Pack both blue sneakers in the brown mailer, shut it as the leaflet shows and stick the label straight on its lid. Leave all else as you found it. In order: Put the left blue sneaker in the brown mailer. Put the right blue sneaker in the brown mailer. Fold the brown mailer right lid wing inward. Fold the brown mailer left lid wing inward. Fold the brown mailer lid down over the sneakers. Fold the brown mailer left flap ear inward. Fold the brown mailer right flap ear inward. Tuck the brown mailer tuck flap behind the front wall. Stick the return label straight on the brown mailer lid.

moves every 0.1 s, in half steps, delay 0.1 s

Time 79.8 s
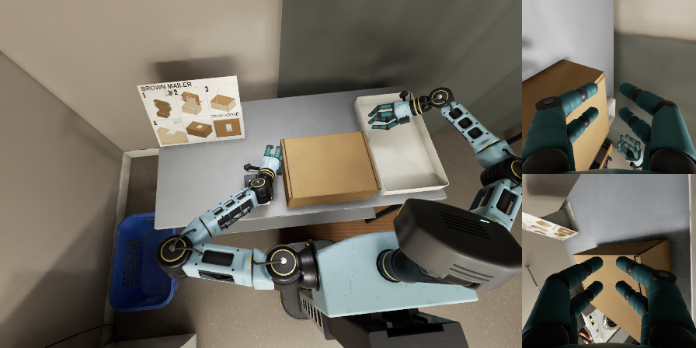C569 R605705391427568509566573484014t518486631i519516631m481517631r481484631e673665312 L506710355522549584499414551023t519519630i519480630m481479630r481519630e441663255

R474510619510506487500t500502499i500497499m500496499r500504499 L451606485486458524500t500501501i500499501m500500501r500501501e516568531
R481506576t500505498i500492497m500490497r500510497 L466570489492472516500e513544523
Rt500497502i500505502m500503502r500497502
Ri500505502
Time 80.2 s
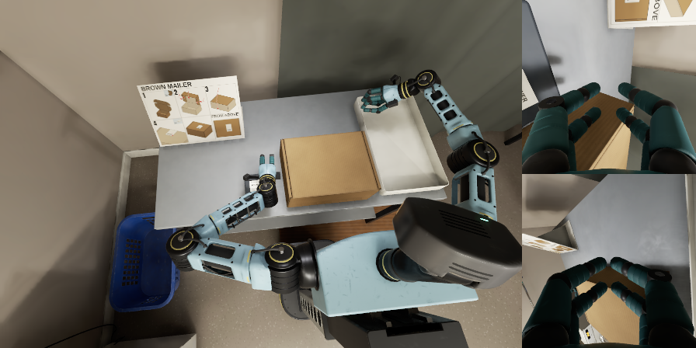C569 R600706410431571513570570486002t518490629i519508629m481509629r481491629e652664326 L499726353498557582498418557022t519519631i519481631m481481631r481518631e443673260

Lt500501500
R503500498502502499500
Rt500499500 Lr500501500
hold
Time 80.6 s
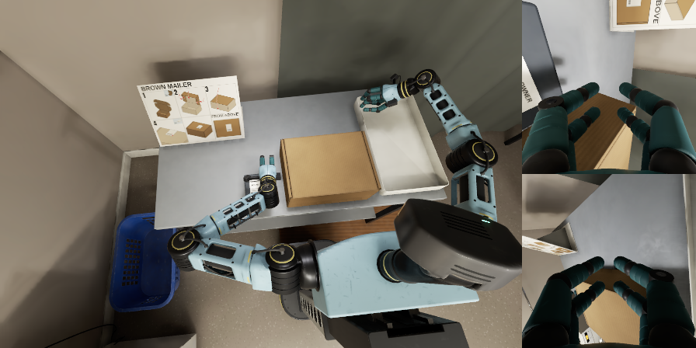C569 R601706410432572514570570486011t518487631i519514631m481514631r481487631e650664326 L499726353497557582497418557024t519520631i519480631m481480631r481519631e443674261

hold
B494502500
B483505500
B470509500
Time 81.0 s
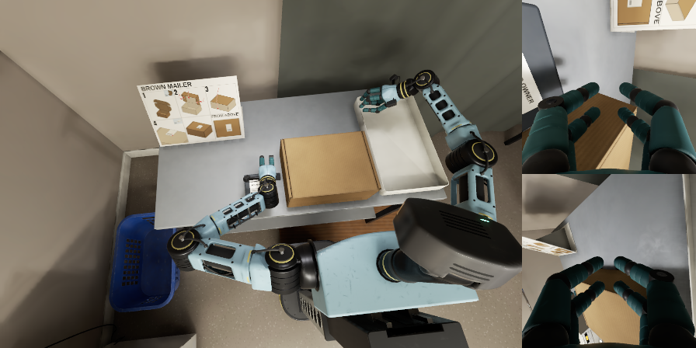C569 R600707409432572514570570485012t518486631i519514631m481514631r481486631e650664325 L498727352497558582498418558024t519520631i519480631m481480631r481520631e443674260

R499490486 B458513500
B449515499
B445516499
B445516500
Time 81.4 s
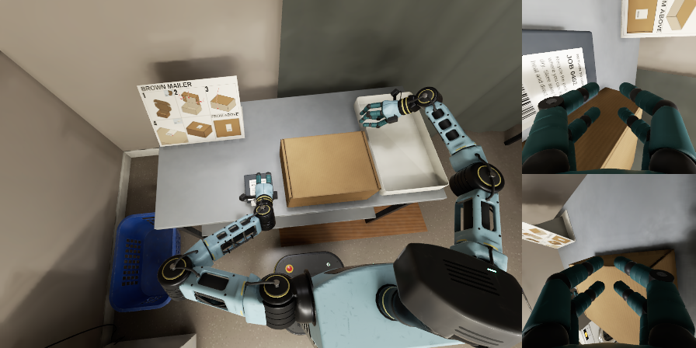C569 R597706388432572515570570486012t518486631i519514631m481514631r481486631e648664307 L495726331497557582498418557024t519520631i519480631m481480631r481520631e440673242

B448516500
B455514500
B465510500
B478506500
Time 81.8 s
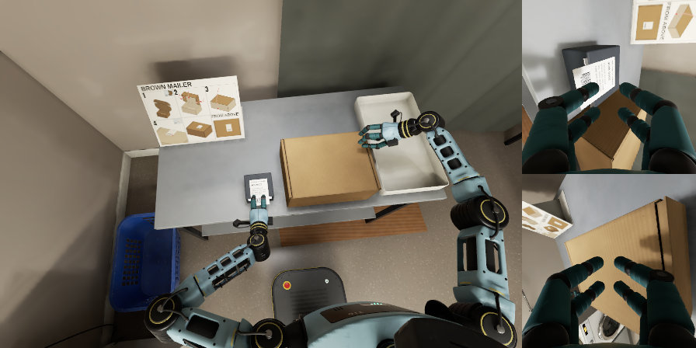C569 R593706366432572515570570486012t518486631i519514631m481514631r481486631e643664285 L490726308497557582497418557024t519520631i519480631m481480631r481520631e435674220

hold
hold
hold
hold
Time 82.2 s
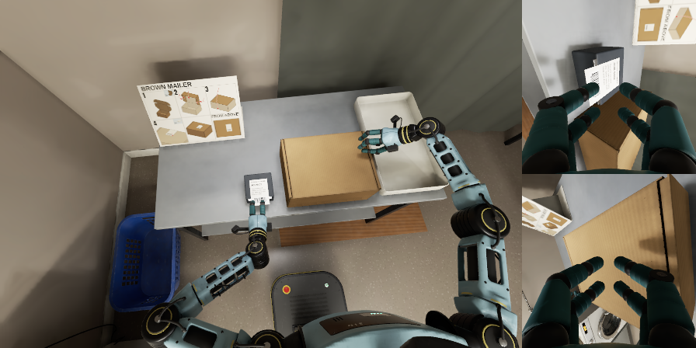C569 R592707363432572514570570485012t518486631i519514631m481514631r481486631e641664279 L490726306497558582498418557024t519520631i519480631m481480631r481520631e435674214

hold
hold
hold
hold
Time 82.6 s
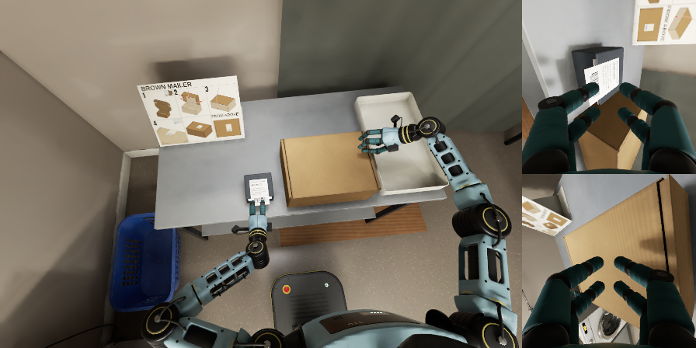C569 R592706362432572515570570486012t518486631i519514631m481514631r481486631e642664279 L490726305497557582498418557024t519520631i519480631m481480631r481520631e435674214

hold
hold
hold
L506528498500496500500
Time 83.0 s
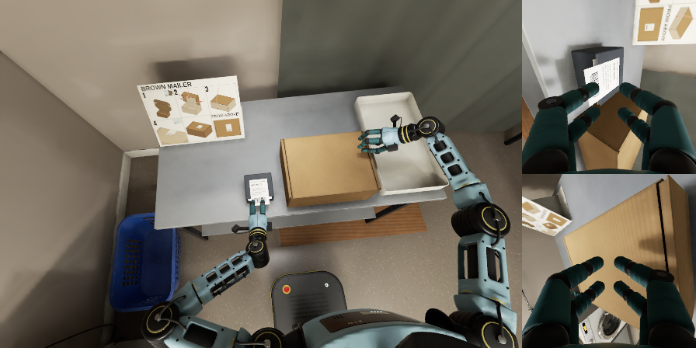C569 R592707363432572514570570485012t518486631i519514631m481514631r481486631e642664279 L490726306497557582498418557024t519520631i519480631m481480631r481520631e435674214

L511558504500492500500
L513578510500490500500
L512574516500490500500
L509552521501492502500
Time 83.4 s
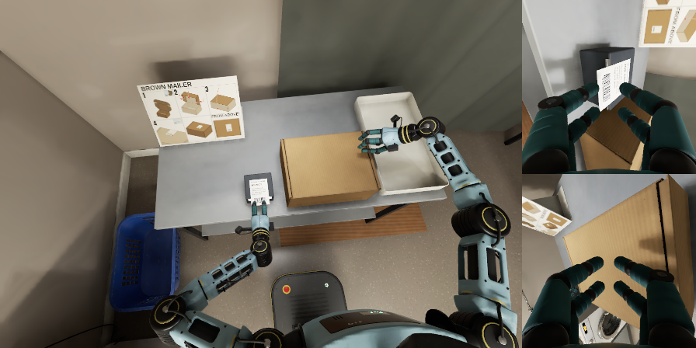C569 R592707363432572515570570485012t518486631i519514631m481514631r481486631e642664279 L491735307494557582495418557024t519520631i519480631m481480631r481520631e437679217

L504530528
L499514531
L497506532
L497502522
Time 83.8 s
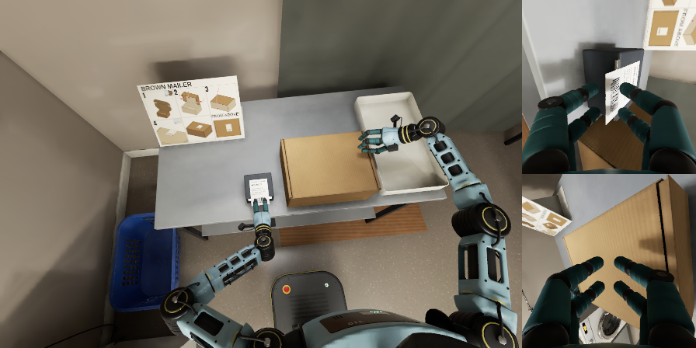C569 R592706363432572515570570485012t518486631i519514631m481514631r481486631e642664279 L492741312491557582494418557024t519520631i519480631m481480631r481520631e440684221

hold
hold
hold
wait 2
L500498497
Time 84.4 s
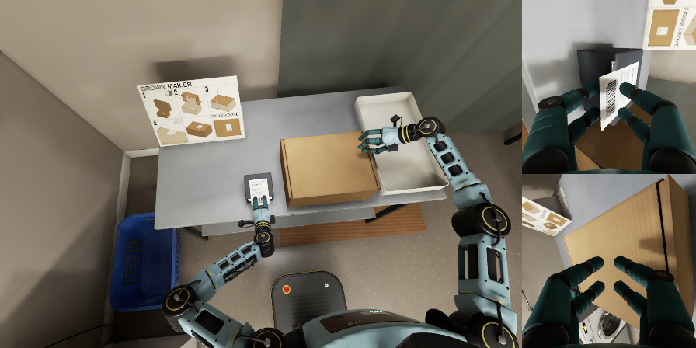C569 R592707363432572514570570485012t518486631i519514631m481514631r481486631e642664279 L492741314491557582494418557024t519520631i519480631m481480631r481520631e441685223

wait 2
L500498497t500495500i500505500m500505500r500495500
hold
Lt500495500i500505500m500506500
Lt500495500i500505500m500506500r500495500
Lt500495500i500505500m500505500r500495500
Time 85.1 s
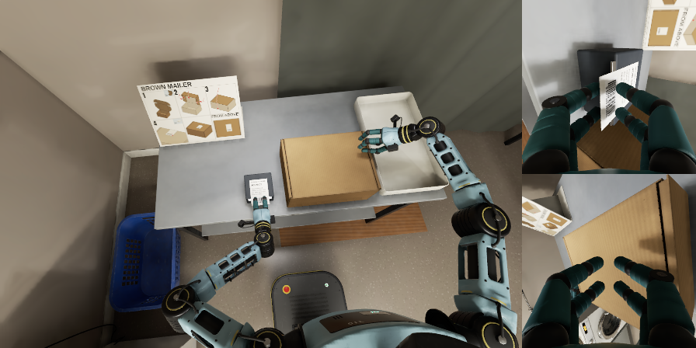C569 R592707363432572514570570485012t518486631i519514631m481514631r481486631e642664279 L492741314491557582494418557015t519515631i519485631m481485631r481516631e441685223

Lt500495500i500505500m500506500r500495500
Lt500495500i500505500m500506500r500495500
Lt500495500i500505500m500506500r500495500
Lt500495500i500505500r500495500
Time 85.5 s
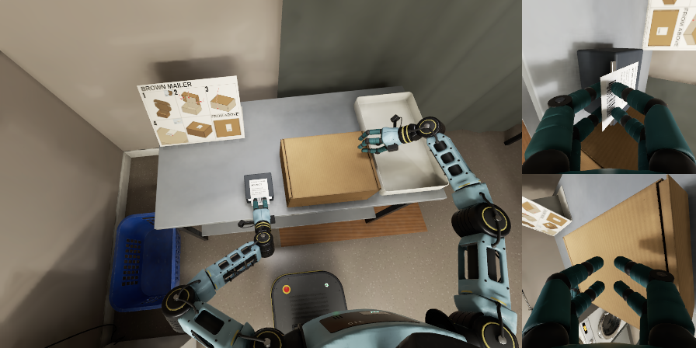C569 R592707363432572514570570485012t518486631i519514631m481514631r481486631e642664279 L492741314491557582494418557003t519509631i519490631m481491631r481511631e441685223

Lt500498499i500502499m500503499r500498499
Lt500495497i500507496m500508495r500493496
Lt500491495i500513493m500514492r500487493
Lt500489494i500515492m500516491r500484492
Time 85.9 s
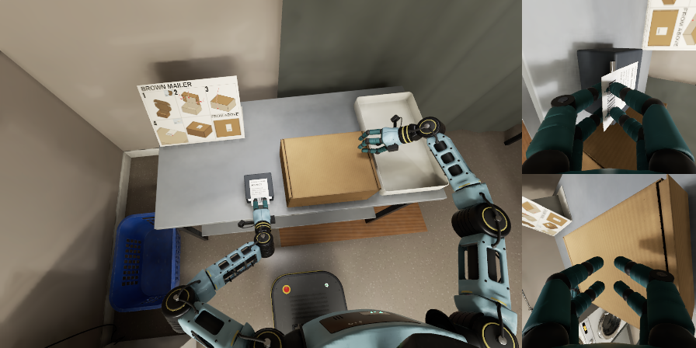C569 R592706363432572514570570485012t518486631i519514631m481514631r481486631e642664279 L492741314491557582494418557000t519508631i519492631m481493631r481509631e441685223

Li500513494r500485493
L500490497m500514493
L500474497499500498500t500490496
L502456496
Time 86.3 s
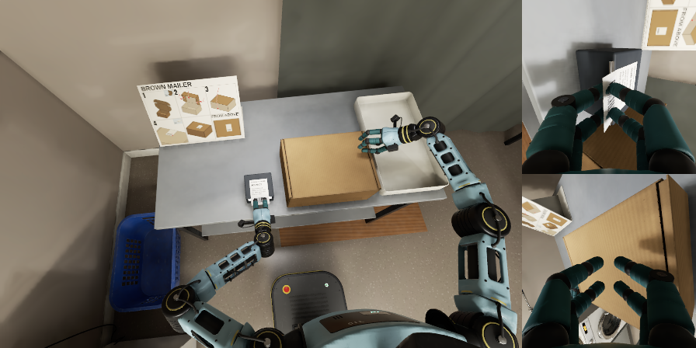C569 R592707363432572514570570485012t518486631i519514631m481514631r481486631e642664279 L492740314491557582494418556000t519507630i519494630m481495630r481507630e441685223

L501446494
L501428494
L500402497
L502380503
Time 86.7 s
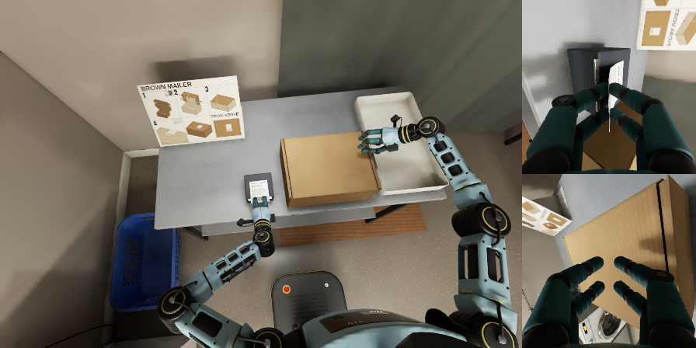C569 R592706363432572515570570486012t518486631i519514631m481514631r481486631e642664279 L492732314491557581494418557000t519506630i519495630m481496630r481507630e439681222

L506368505
L524374517
L547390537
L571414559e546506598
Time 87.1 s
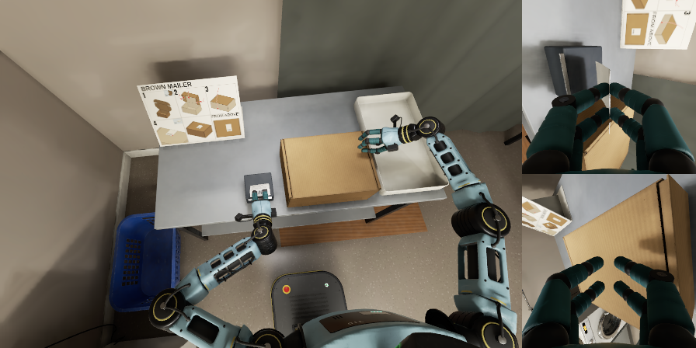C569 R592707363432572514570570485012t518486631i519514631m481514631r481486631e642664279 L493712315491557581494418557000t519506630i519495630m481496630r481507630e437675223

L589438575e565512616
L599458582
L605468583
L610474576
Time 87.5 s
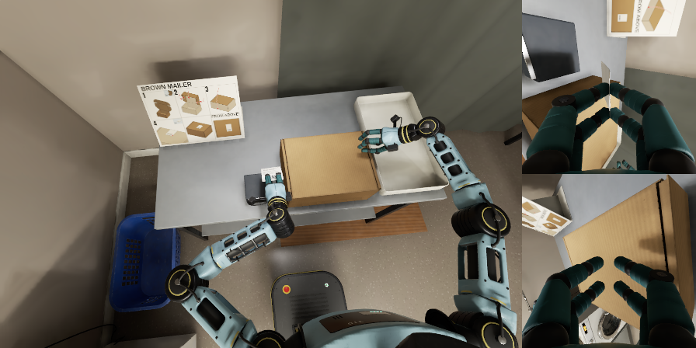C569 R592707363432572515570570485012t518486631i519514631m481514631r481486631e642664279 L506700327491558581494418557000t519506630i519495630m481496630r481507630e447676241

L615478570
L621486558
L628496545
L633502534
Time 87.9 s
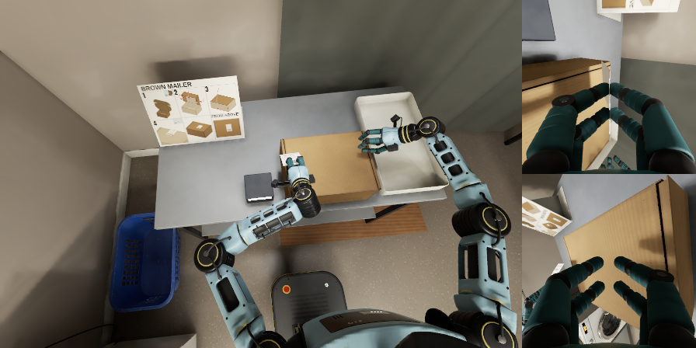C569 R592707363432572515570570485012t518486631i519514631m481514631r481486631e642664279 L525696340491558581494419558000t519506630i519495630m481496630r481507630e464677257

L635506527
L635508524
L636510521
L612508517
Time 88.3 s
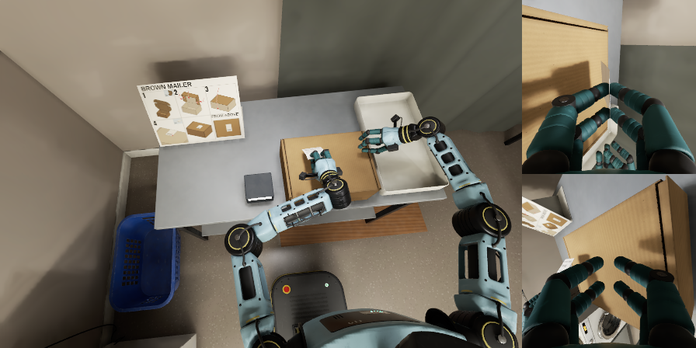C569 R593707363432572515570570485012t518486631i519514631m481514631r481486631e642664279 L548697345491558581494419558000t519506630i519495630m481496630r481507630e485677266

L569504507
L528502501
hold
hold
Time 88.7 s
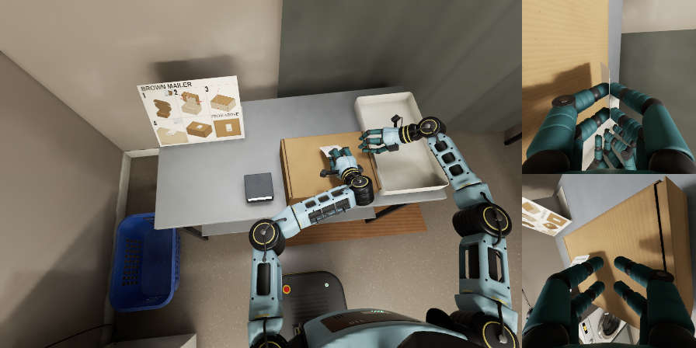C569 R593707363432572514570570485012t518486631i519514631m481514631r481486631e642664279 L563698348491558581494418557000t519506630i519495630m481496630r481507630e499675268

Lt500491495m500512494r500485492
hold
hold
R484500495 L498518494
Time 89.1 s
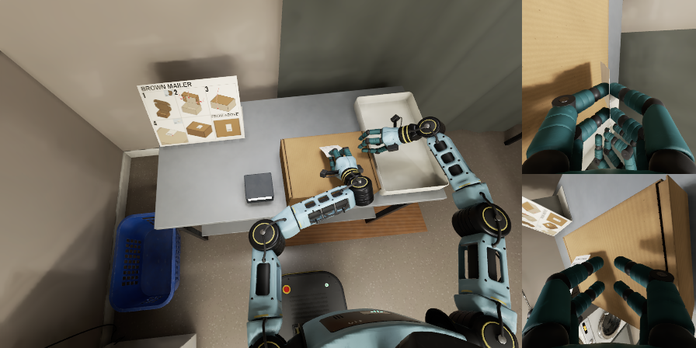C569 R593707363432572514570570485012t518486631i519514631m481514631r481486631e642664279 L562698348491557581494418557000t519506630i519495630m481496630r481507630e499676268

R471502495 L497534490
R458504495 L499548486
R456506496 L499550483
R455506494 L501552482
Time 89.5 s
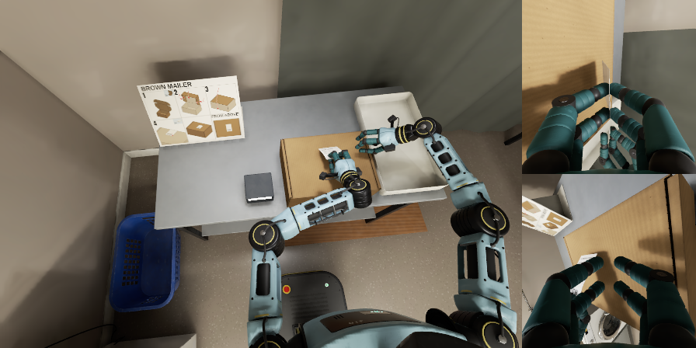C569 R589707363432572514570570485012t518486631i519514631m481514631r481486631e641664279 L563703347491557582494418557000t519506630i519495630m481496630r481507630e499678268

R458506495 L501552479
R457504493 L500552477
R452504494 L500548477
R440508491 L499534483
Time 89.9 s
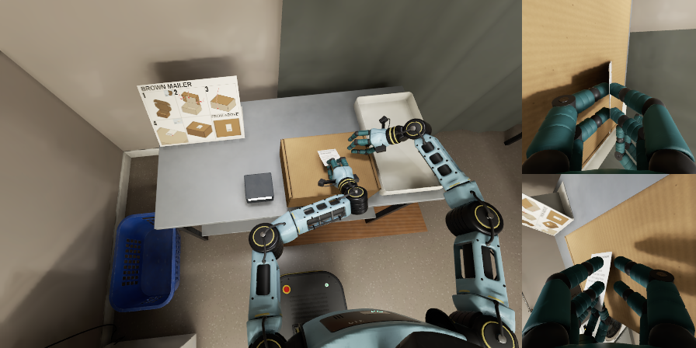C569 R582708363432572514570570485012t518486631i519514631m481514631r481486631e638665280 L563712344491557582494418557000t519506630i519495630m481496630r481507630e498682266

R427512488
R418516485
R416518484
R428528485500500500500
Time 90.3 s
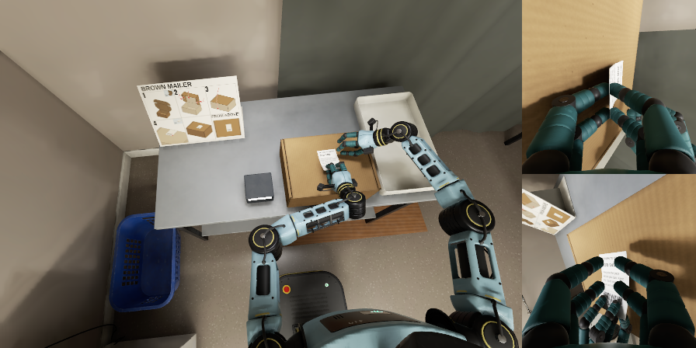C569 R571711362432572514570570486012t518486631i519514631m481514631r481486631e634666281 L563716342491557582494418557000t519506630i519495630m481496630r481507630e498684265

R442540487
R463542491
R482538494
R494524495
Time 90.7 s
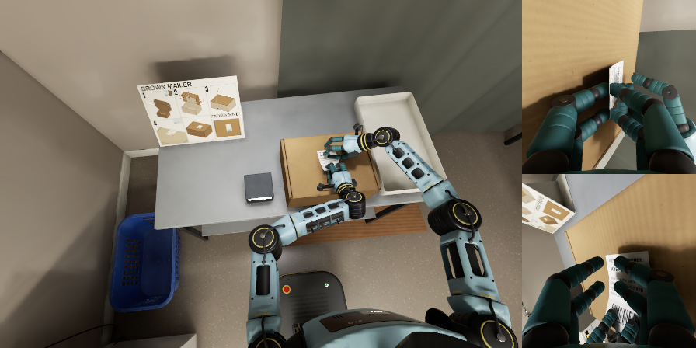C569 R560716360432572514570570485012t518486631i519514631m481514631r481486631e628668282 L563717342491557581494418557000t519506630i519495630m481496630r481507630e498684265

hold
hold
Rm500504501
Rm500505501
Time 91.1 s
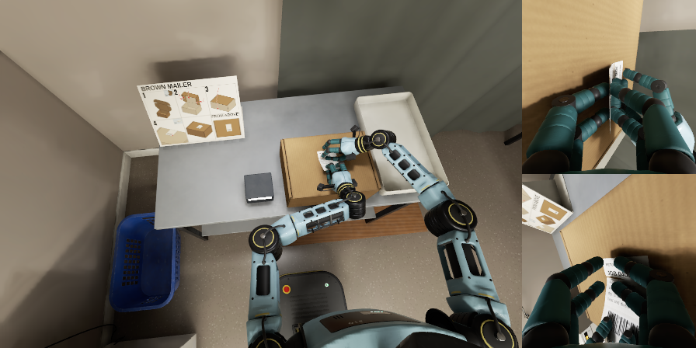C569 R560719360432572514570570485011t518486631i519514631m481511630r481486631e627670282 L563717342491557581494418557000t519506630i519495630m481495630r481507630e498684265

Rm500506502
hold
Ri500501501m500507502
Rm500508503
hold
Ri500502501m500509503
Rm500509503
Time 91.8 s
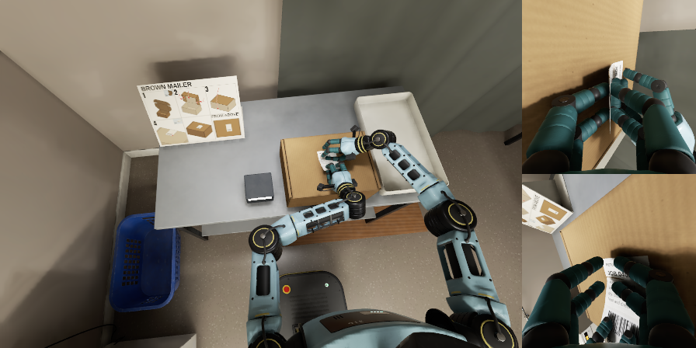C569 R560719360432572514570570485011t518486631i519513631m481511630r481486631e627670282 L563717342491557581494418557000t519506630i519495630m481495630r481507630e498684265

Rm500510503
hold
Rm500511503
L497496500t500495498i500506497m500506497r500492496
Ri500502500m500512503 L497494500t500501500i500501500m500501500r500501500
L497492500t500502500i500498500m500498500r500502500
Rm500513503 L497492500t500504500i500496500m500496500r500504500
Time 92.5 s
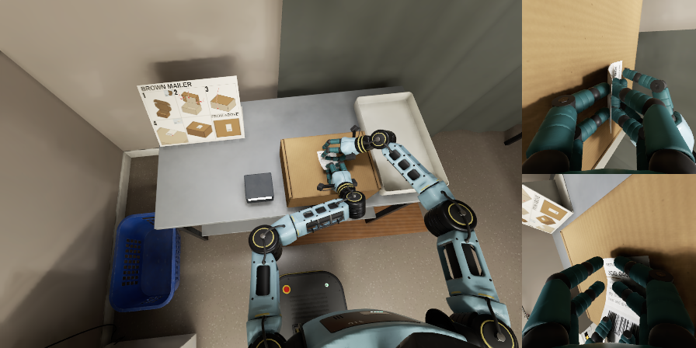C569 R560719360432572514570570485012t518486631i519514631m481512630r481486631e627670282 L563716342491557581494418557000t519508630i519494630m481495630r481508630e498684266

L499492498t500510500i500488500m500487500r500511500
L499490498t500523500i500475500m500473499r500522500
Rm500512503 L500490500t500522501i500476501m500469498r500522501
L500490500m500473496
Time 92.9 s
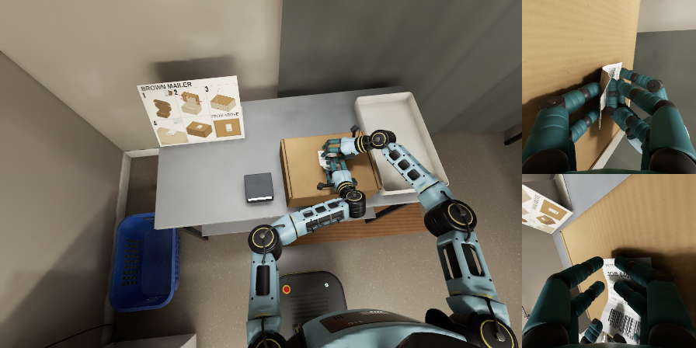C569 R559719360432572514570570485012t518486631i519514631m481514631r481486631e627670282 L563715342491557581494418557031t519524631i519478631m481475631r481522631e498684266

Rm500511503 L500492500t500506500m500482496r500508500
L500492497
L500492497m500492499
Rm500510503 L500492497m500495500
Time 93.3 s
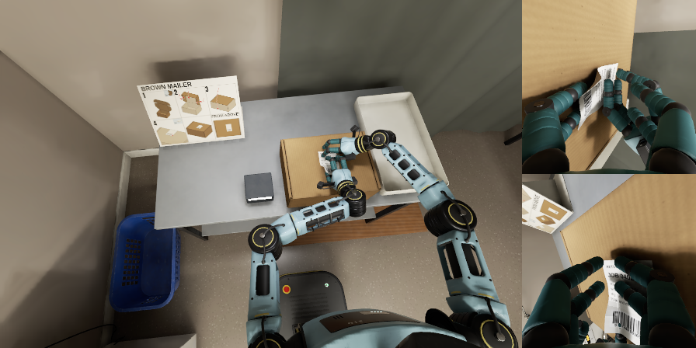C569 R560719360432572514570570485012t518486631i519515631m481515631r481486631e627670282 L562714343491557582494418557052t519534631i519466631m481458628r481534631e498683266

Ri500500501 L499492498m500498502
L500492500m500501502
L500492500m500504502
Rm500510503 L500492500m500509502
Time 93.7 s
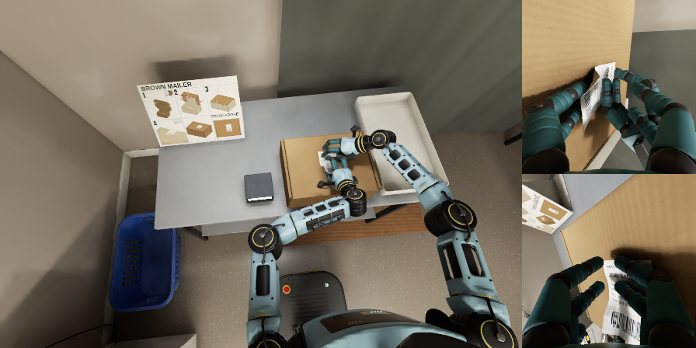C569 R560719360432572514570570485012t518486631i519514632m481515631r481486631e627670282 L563713343491557582494418557052t519534631i519466631m481456630r481534631e498683266

Rm500509503 L499492498m500509501
Ri500500499
hold
hold
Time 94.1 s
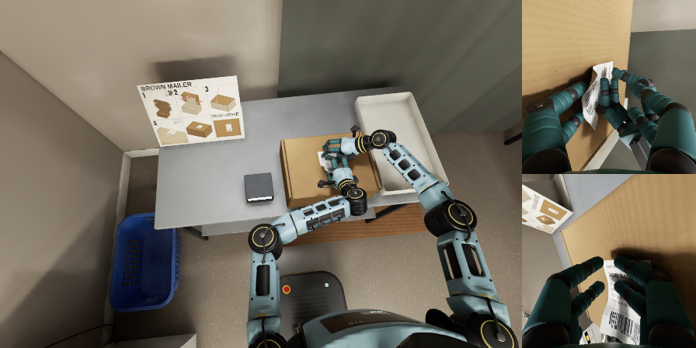C569 R560719360432572514570570485012t518486631i519514631m481514631r481486631e627670282 L563712343491557582494418557052t519534631i519466631m481464631r481534631e498682266

Lm500502500
L500498487
L503496468
L501494449i500501499
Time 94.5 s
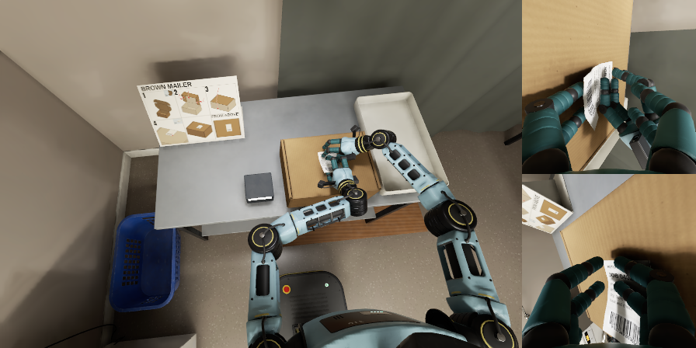C569 R560719360432572514570570485012t518486631i519514631m481514631r481486631e627670282 L563712343491557582494418557052t519534631i519466631m481465631r481534631e498682266

L496490437i500501499
R499502488 L480484435
R502502473 L454474434
R504502459 L425466439
